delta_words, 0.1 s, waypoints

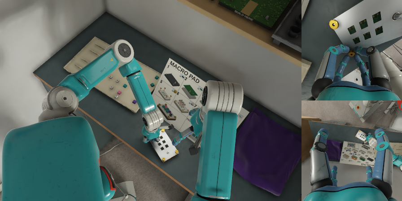R 163 686 269, 0 100 0, -26 0 97, 126, tips 0 -73 123, 72 0 123, 0 72 123, -72 0 123. L 46 1207 466, -1 100 1, 77 1 -64, 21, tips 0 17 123, 17 0 123, 0 -17 123, -17 0 124. Base. Camera 1245, 3 88 48, 100 -4 0

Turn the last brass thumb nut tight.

R right 0 ccw 1 L left 1 away 1 ccw 56 open 1t500500500i501500500m500501501r501500500 B500500500
